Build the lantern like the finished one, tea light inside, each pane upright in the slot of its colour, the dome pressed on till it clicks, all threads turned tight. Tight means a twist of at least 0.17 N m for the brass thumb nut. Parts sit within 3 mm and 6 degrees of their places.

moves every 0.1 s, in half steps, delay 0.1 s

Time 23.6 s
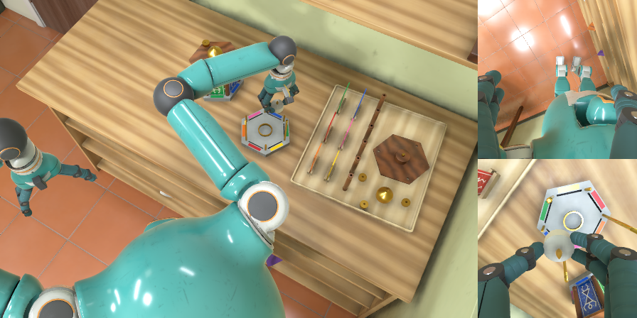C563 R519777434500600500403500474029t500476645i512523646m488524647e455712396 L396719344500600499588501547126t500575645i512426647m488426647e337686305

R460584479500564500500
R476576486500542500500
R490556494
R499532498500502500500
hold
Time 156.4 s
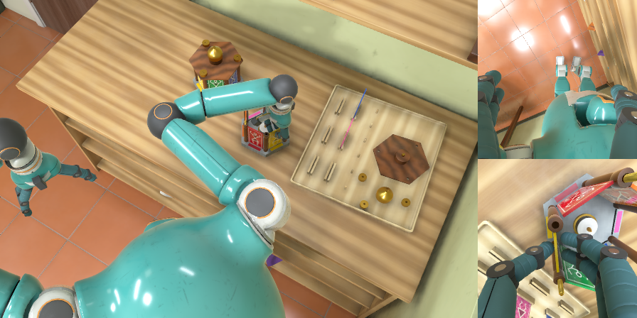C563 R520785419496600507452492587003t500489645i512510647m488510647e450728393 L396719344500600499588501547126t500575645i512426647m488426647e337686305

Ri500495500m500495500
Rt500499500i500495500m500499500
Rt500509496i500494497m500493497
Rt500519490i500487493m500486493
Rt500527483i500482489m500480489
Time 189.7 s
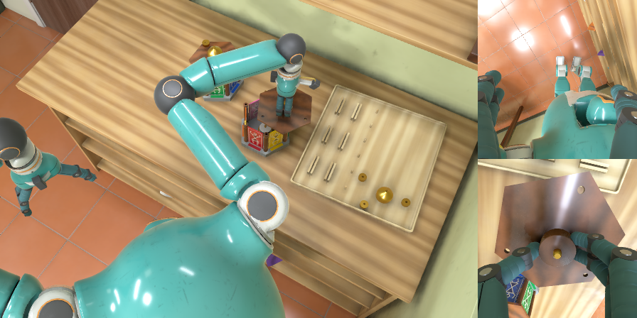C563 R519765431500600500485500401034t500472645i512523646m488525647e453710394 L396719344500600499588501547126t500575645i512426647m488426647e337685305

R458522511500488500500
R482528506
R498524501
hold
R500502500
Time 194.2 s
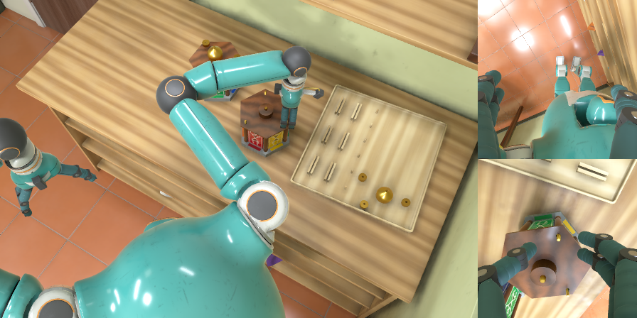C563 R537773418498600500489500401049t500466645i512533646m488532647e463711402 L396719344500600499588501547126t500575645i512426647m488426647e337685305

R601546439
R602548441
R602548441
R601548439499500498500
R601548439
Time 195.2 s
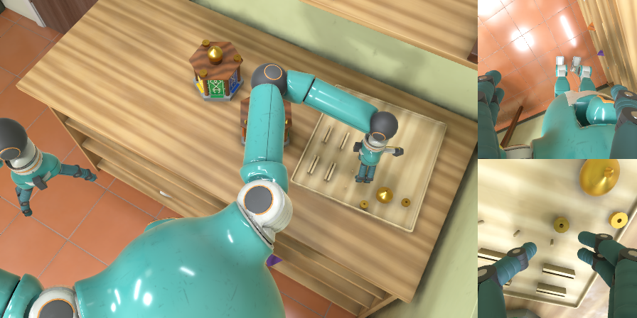C563 R585796390499600500489500401049t500466645i512533646m488532647e516724417 L396719344500600499588501547126t500575645i512426647m488426647e337686305

hold
R500500500
hold
R500502500t500504500i500496500m500495500
R500510500t500511500i500490500
R498520501t500510500i500490500m500494500
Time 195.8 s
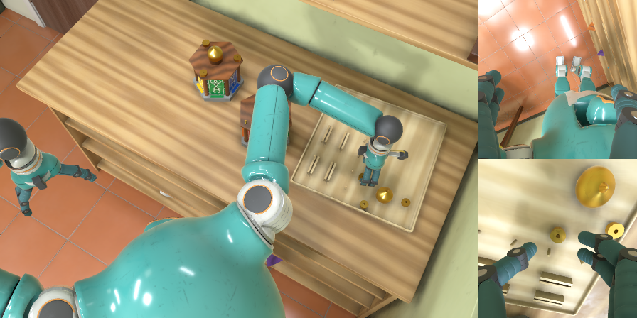C563 R585797390500600500489500401046t500468645i512531646m488531647e517725417 L396719344500600499588501547126t500575645i512426647m488426647e337686305

R498534501t500505500i500495500m500494500
R498542501t500503500i500497500m500494500
R499536498t500503499i500498499m500497499
R500526500t500510497i500492498m500493498
R500514500t500504499i500497499m500496499
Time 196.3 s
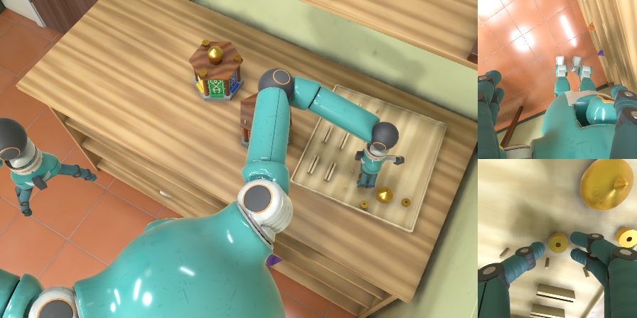C563 R585806390500600500489500401028t500477645i512522646m488523646e518729417 L396719344500600499588501547126t500575645i512426647m488426647e337686305

R500504500t500508498i500494499m500492499
Rt500495502i500503501m500502501
hold
Rt500493502i500504501m500505501
Rt500503501i500498501m500497501
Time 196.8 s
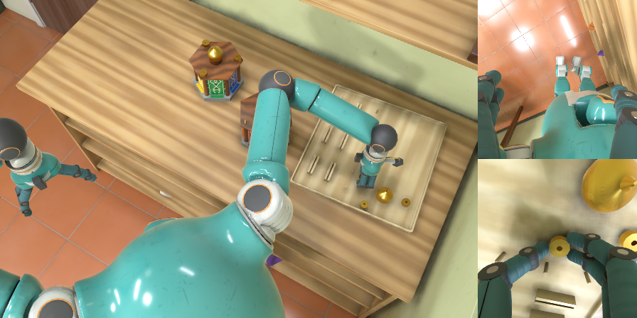C563 R585807390500600500489500401026t500478645i512521646m488521646e518729417 L396719344500600499588501547126t500575645i512426647m488426647e337686305

hold
Ri500496500m500495500
Rt500506500i500495500m500494500
Rt500506500i500495500m500494500
Rt500502499i500499500m500499499
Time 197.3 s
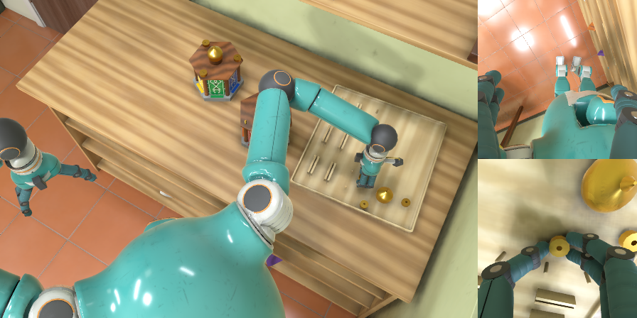C563 R585807390500600500489500401017t500483646i512518647m488517647e518729417 L396719344500600499588501547126t500575645i512426647m488426647e337686305

Rt500506497i500496498m500495498
Rt500512494i500491496m500491496
R500498500t500516493i500488495m500488495
R500480500
R497460502499498498500m500488496
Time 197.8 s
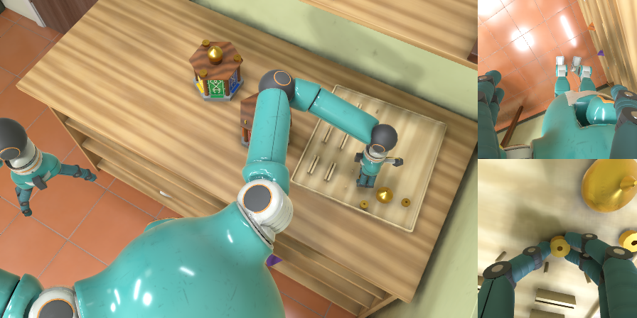C563 R585806390500600500489500401013t500485645i512516646m488515646e518729417 L396719344500600499588501547126t500575645i512426647m488426647e337686305

R481452507500488500500
R460452514500478500500
R432450526500466500500
R405448536500456500500
R391448540498450501500
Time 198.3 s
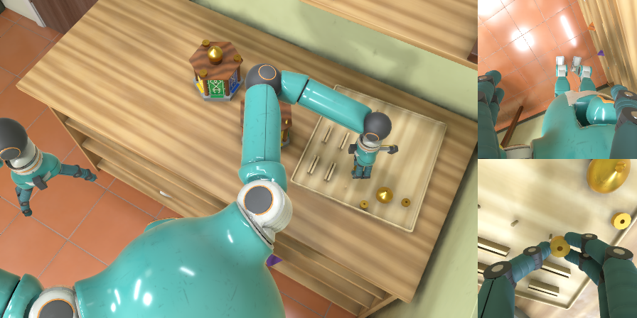C563 R571792395500600500514500401013t500485645i512516646m488515647e500721417 L396719344500600499588501547126t500575645i512426647m488426647e337686305

R390450541498450501500
R390450541500450500500
R390448541500450500500e381460447
R389448539498450501500e384460436
R389452539499450503500
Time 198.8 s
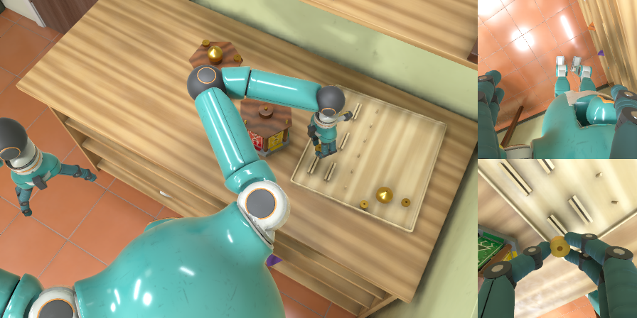C563 R544779405501600500554500416013t500485645i512516646m488515647e465711404 L396719344500600499588501547126t500575645i512426647m488426647e337686305

R387458540499450503500
R384464544498450501500
R382474543500450500500
R383480542501452502500
R397486537499458503500
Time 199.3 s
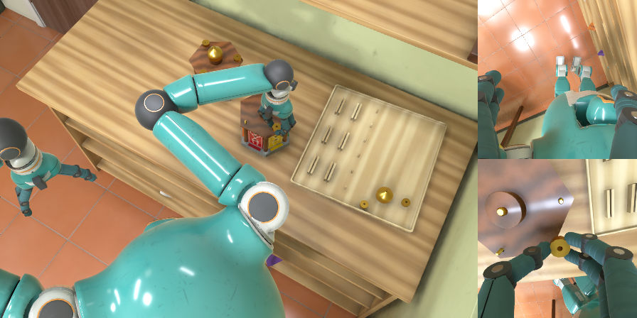C563 R509768417501600500588499453013t500485645i512516646m488515647e442709382 L396719344500600499588501547126t500575645i512426647m488426647e337686305

R420492530499466503500
R449502520501476502500
R476512510500488500500
R490510503500496500500
R498504501501498502500
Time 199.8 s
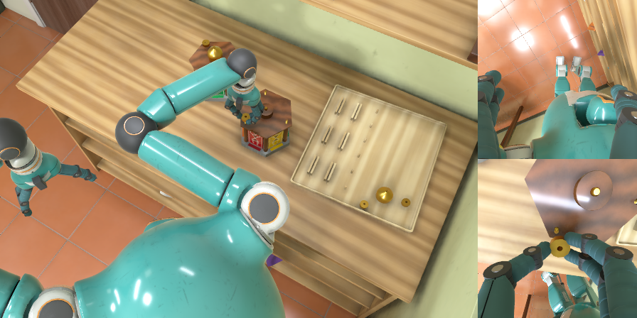C563 R496769422501600500596499471013t500485645i512516646m488515647e438711375 L396719344500600499588501547126t500575645i512426647m488426647e337686305

hold
hold
hold
R501502502
R501506506
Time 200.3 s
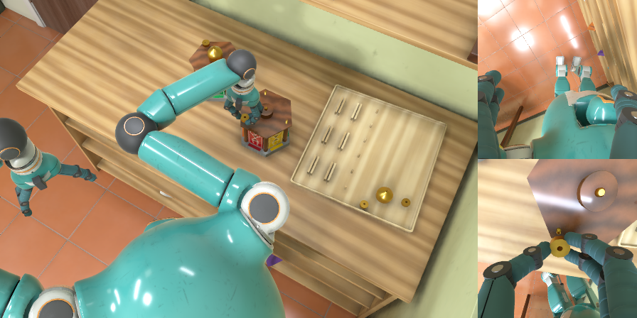C563 R496769422500600500596500471013t500485645i512516646m488515647e438711375 L396719344500600499588501547126t500575645i512426647m488426647e337686305

R502508508
R502506508e503498505
R501506506e506494506
R500508504
R499508503
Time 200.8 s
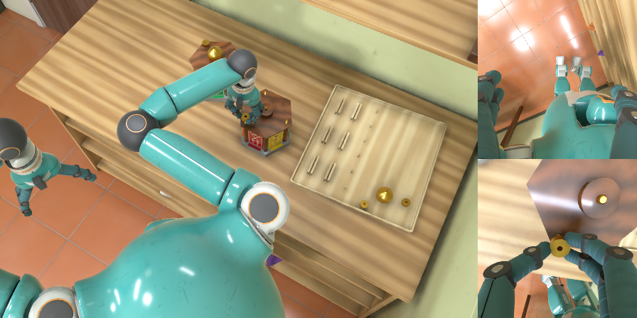C563 R497772424500600500596500471013t500485645i512516646m488515647e439711377 L396719344500600499588501547126t500575645i512426647m488426647e337686305

R499510503
R501510502
R500510500
R500508500
R500510500
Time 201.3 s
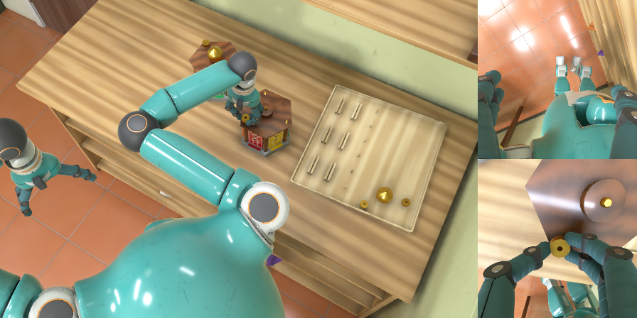C563 R497773424500600501596500471013t500485645i512516646m488515647e439712377 L396719344500600499588501547126t500575645i512426647m488426647e337686305

R500514500498500501500
R500498500500500500500
hold
hold
hold
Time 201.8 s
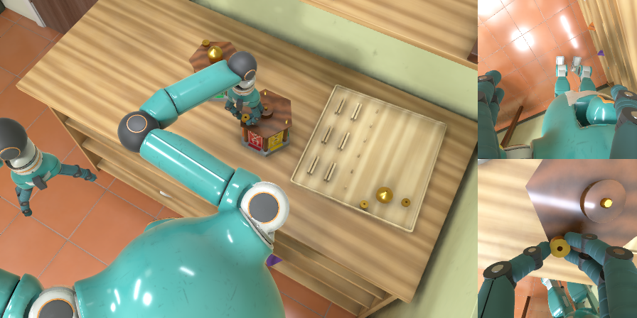C563 R497773424500600501596500471013t500485645i512516646m488515647e438712377 L396719344500600499588501547126t500575645i512426647m488426647e337686305

hold
hold
R499502498498500501500
R501506497
R501510497498500501500
R502510499
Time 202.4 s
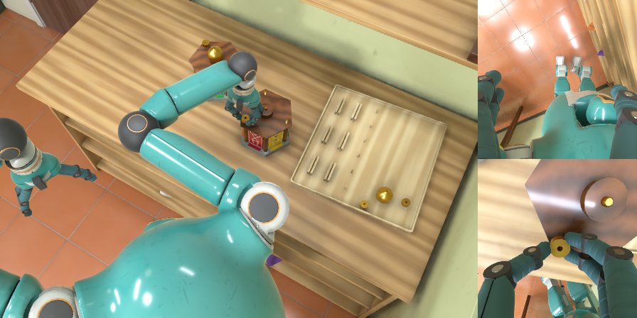C563 R497774424499600500596500471013t500485645i512516646m488515647e439713377 L396719344500600499588501547126t500575645i512426647m488426647e337686305

R500508500
R500506500t500513495m500488495
hold
hold
R500500500498544501500
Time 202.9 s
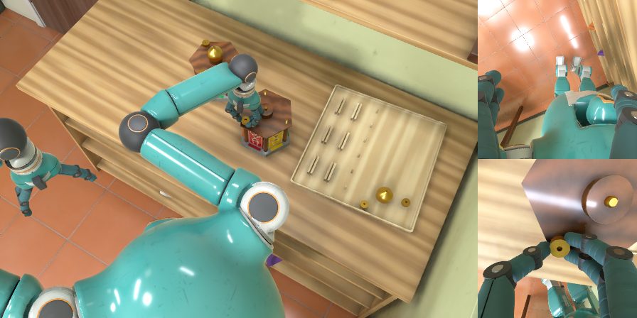C563 R497776424499600500596501471013t500485645i512516646m488514646e439714377 L396719344500600499588501547126t500575645i512426647m488426647e337686305

R500500500498588501500
R502500499500604500500
R502500499500608500500e500504500
R502500499500608500500
R502500496498608501500
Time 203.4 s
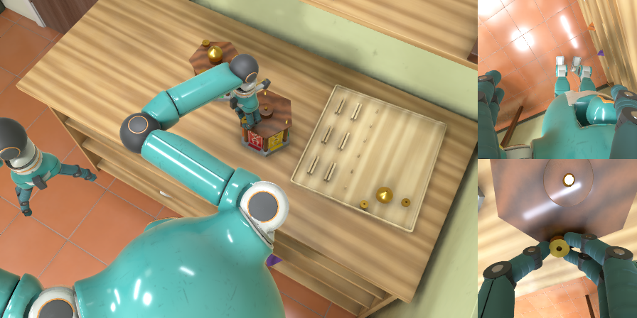C563 R497776424498600500545501411013t500484645i512516646m488514646e439716378 L396719344500600499588501547126t500575645i512426647m488426647e337685305

R502500496498608501500
R502500496497608499500
R501500495497608499500e500502500
R501500495500608500500
R500500496500608500500
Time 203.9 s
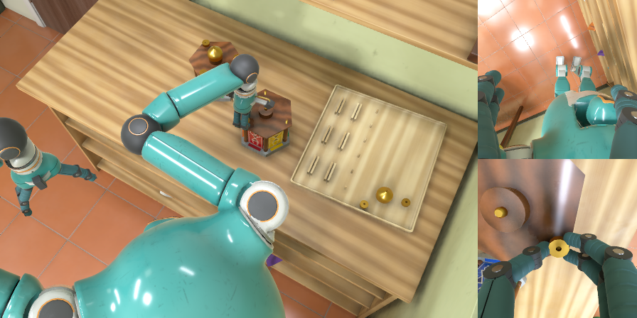C563 R498776424499600501449500414013t500484646i512515646m488514646e438718378 L396719344500600499588501547126t500575645i512426647m488426647e337686305

R499500494498608501500
R499500494498608501500
R499500494498608501500e499504498
R497500495498608501500
R497500495498606501500
